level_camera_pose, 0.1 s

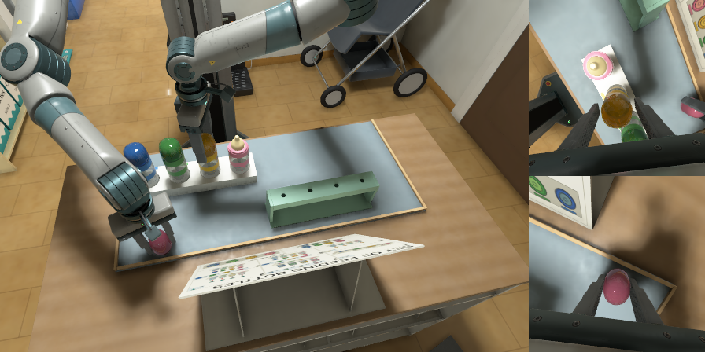R -262 739 331, 0 100 0, -87 0 -49, 49. L -155 617 552, 0 100 0, -11 0 -99, 72. Base. Camera 764, 0 80 59, 100 -1 0
R434685333500600500413500451049 L461654388500600500489500401072 B500500500

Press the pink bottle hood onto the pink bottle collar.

R435683333500600500413500451039 L462642387500600500488500401072
